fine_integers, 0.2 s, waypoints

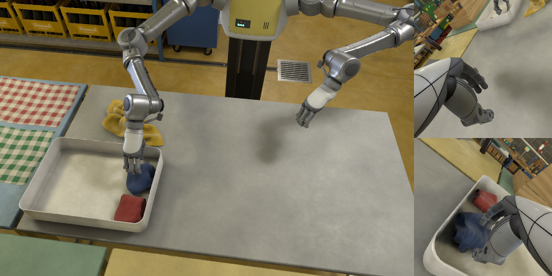R 805 -367 63, 8 0 -100, 100 2 8, 50, tips 13 19 134, 24 85 135, 7 85 135, -12 82 131. L 570 244 175, -1 0 -100, -76 65 0, 44, tips 14 -21 134, 25 -81 135, 7 -81 135, -11 -82 131. Base. Camera 1423 -20 1065, -61 -9 -79, -15 99 1
80480,-36738,6285,21615,21989,769,4982,1345,1927,13394,2413,8520,13528,650,8538,13540,-1155,8218,13088,56995,24421,17528,13099,-28438,7,4364,1369,-2088,13415,2513,-8068,13520,660,-8077,13525,-1104,-8155,13138,0,0,0

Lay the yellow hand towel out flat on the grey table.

80469,-36659,10875,21657,22034,651,4734,1362,1939,13397,2513,8220,13528,653,8263,13546,-1151,8224,13084,56960,24439,17542,13099,-28439,9,4422,1318,-2024,13351,2493,-8110,13492,624,-8101,13483,-1103,-8159,13135,-5,5,0
